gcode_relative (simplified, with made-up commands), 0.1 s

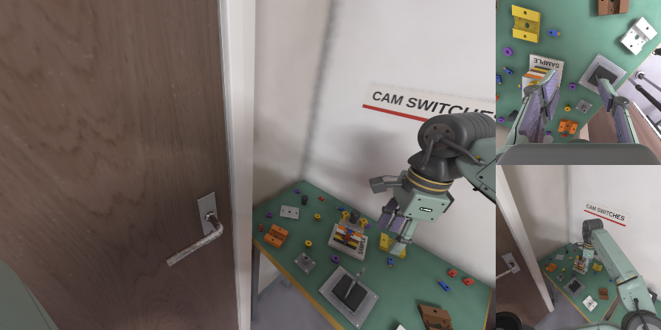R 654 -65 168, -1 1 -100, -97 -24 1, 56. Base. Camera 231 48 548, 70 46 -55, 54 -84 0

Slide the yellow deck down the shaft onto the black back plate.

G91 G1 X15.1 Y-5.5 Z-5.7 A0.0 B0.0 C7.3 S79.9
